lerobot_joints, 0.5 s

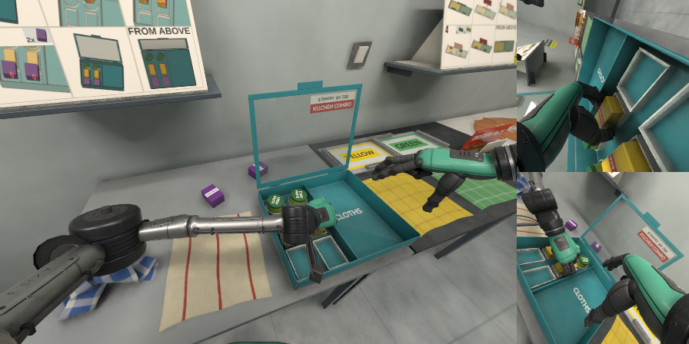R joints 73 105 -67 119 133 -47 -50, 421 -327 202, 16 20 -97, 63 74 25, 96, tips 15 -12 123, 23 106 124, 6 106 125, -10 40 66, -21 39 60. L joints 69 13 -89 102 20 -56 16, 452 -166 33, 53 4 -85, -24 97 -10, 43, tips 15 -15 124, 24 -74 125, 6 -73 125, -10 -43 56, -22 -42 51. Torso joints 232. Base. Head 0 33. Camera 150 0 491, 76 0 -65, 0 -100 0
{"right_j1.pos": 73.4, "right_j2.pos": 104.7, "right_j3.pos": -66.5, "right_j4.pos": 118.9, "right_j5.pos": 132.6, "right_j6.pos": -47.1, "right_j7.pos": -50.5, "right_grip.pos": 100, "right_thumb_x.pos": 15.1, "right_thumb_y.pos": -12.3, "right_thumb_z.pos": 123.0, "right_index_x.pos": 23.3, "right_index_y.pos": 105.5, "right_index_z.pos": 124.3, "right_middle_x.pos": 6.2, "right_middle_y.pos": 106.3, "right_middle_z.pos": 125.3, "right_ring_x.pos": -10.2, "right_ring_y.pos": 39.9, "right_ring_z.pos": 66.2, "right_little_x.pos": -21.3, "right_little_y.pos": 38.8, "right_little_z.pos": 60.1, "left_j1.pos": 68.7, "left_j2.pos": 13.0, "left_j3.pos": -88.8, "left_j4.pos": 102.2, "left_j5.pos": 19.6, "left_j6.pos": -56.5, "left_j7.pos": 16.0, "left_grip.pos": 45, "left_thumb_x.pos": 14.6, "left_thumb_y.pos": -15.4, "left_thumb_z.pos": 124.3, "left_index_x.pos": 24.0, "left_index_y.pos": -74.1, "left_index_z.pos": 125.1, "left_middle_x.pos": 6.4, "left_middle_y.pos": -72.9, "left_middle_z.pos": 125.3, "left_ring_x.pos": -9.8, "left_ring_y.pos": -42.9, "left_ring_z.pos": 56.2, "left_little_x.pos": -21.9, "left_little_y.pos": -41.8, "left_little_z.pos": 50.7, "t1.pos": 231.8, "forward.pos": 0.0, "left.pos": 0.0, "turn_left.pos": 0.0, "pan.pos": 0.1, "tilt.pos": 32.9}

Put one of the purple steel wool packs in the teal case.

{"right_j1.pos": 73.4, "right_j2.pos": 104.6, "right_j3.pos": -66.5, "right_j4.pos": 118.9, "right_j5.pos": 132.6, "right_j6.pos": -47.1, "right_j7.pos": -50.4, "right_grip.pos": 100, "right_thumb_x.pos": 14.9, "right_thumb_y.pos": -12.0, "right_thumb_z.pos": 123.1, "right_index_x.pos": 23.1, "right_index_y.pos": 105.6, "right_index_z.pos": 124.2, "right_middle_x.pos": 6.2, "right_middle_y.pos": 106.3, "right_middle_z.pos": 125.3, "right_ring_x.pos": -10.4, "right_ring_y.pos": 40.0, "right_ring_z.pos": 66.1, "right_little_x.pos": -21.0, "right_little_y.pos": 38.7, "right_little_z.pos": 59.9, "left_j1.pos": 71.8, "left_j2.pos": 14.4, "left_j3.pos": -85.0, "left_j4.pos": 106.8, "left_j5.pos": 25.0, "left_j6.pos": -60.6, "left_j7.pos": 14.7, "left_grip.pos": 46, "left_thumb_x.pos": 14.6, "left_thumb_y.pos": -15.8, "left_thumb_z.pos": 124.3, "left_index_x.pos": 23.9, "left_index_y.pos": -74.7, "left_index_z.pos": 125.1, "left_middle_x.pos": 6.4, "left_middle_y.pos": -77.4, "left_middle_z.pos": 125.4, "left_ring_x.pos": -9.8, "left_ring_y.pos": -41.9, "left_ring_z.pos": 59.2, "left_little_x.pos": -20.9, "left_little_y.pos": -39.7, "left_little_z.pos": 55.7, "t1.pos": 231.8, "forward.pos": 0.1, "left.pos": 0.1, "turn_left.pos": 0.0, "pan.pos": 0.1, "tilt.pos": 32.9}
